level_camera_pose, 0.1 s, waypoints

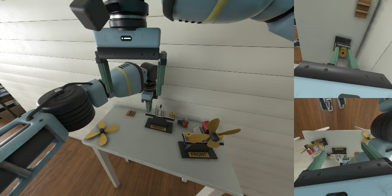R -32 115 212, 0 100 0, -100 0 8, 110. L 12 353 424, 1 100 0, 29 0 96, 26. Base. Head 4 34. Camera 1276, 0 56 83, 100 0 0
R492529303500600500400500508110 L503588356501600500529500596026 B500500500 E500500

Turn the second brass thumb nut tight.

L503588356501600501585499553014 E501500
